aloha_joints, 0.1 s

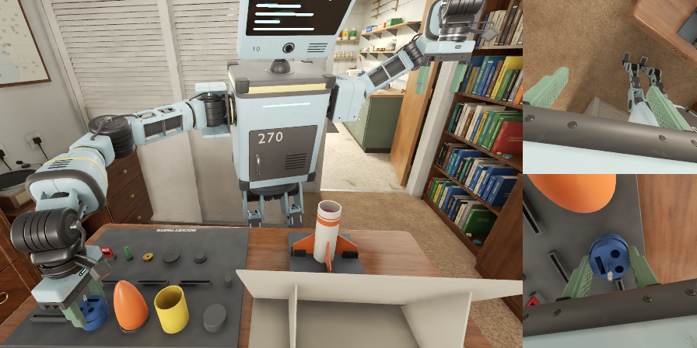R joints 100 60 -104 60 -83 76 -75, 510 -562 51, 1 -1 -100, 96 -28 1, 49. L joints 3 118 42 106 -53 109 -145, 317 392 421, 0 0 -100, 0 -100 0, 110. Torso joints 500. Base. Camera 910 -275 521, -87 20 -45, 23 97 -2
[0.049, 2.065, 0.733, 1.842, -0.916, 1.899, -2.532, 1.00, 1.746, 1.050, -1.814, 1.045, -1.452, 1.323, -1.309, 0.44, 0.500, 0.000, 0.000, 0.000]

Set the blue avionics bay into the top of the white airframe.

[0.049, 2.065, 0.733, 1.842, -0.917, 1.899, -2.532, 1.00, 1.754, 1.053, -1.812, 1.051, -1.454, 1.332, -1.306, 0.37, 0.500, 0.000, 0.000, 0.000]
